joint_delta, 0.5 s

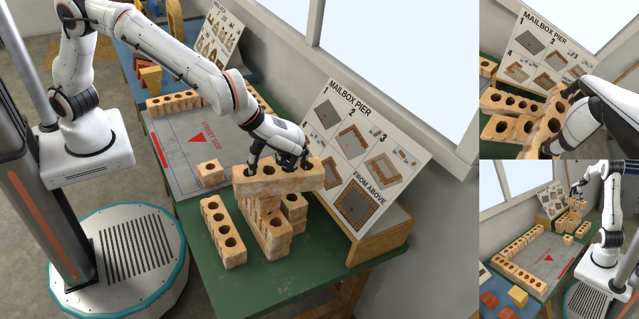R joints 56 25 84 18 53 -71, 525 -501 310, -1 0 -100, 96 -27 -1, 81, tips 22 -3 177, 22 135 178, 9 64 89, -15 61 79, -31 59 72. Torso joints 498. Base. Camera 167 -1084 961, 29 68 -67, 92 -40 -1

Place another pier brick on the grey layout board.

R373373690411317844485t501528501i501472501m500500501r500500500l501500500 B500500500
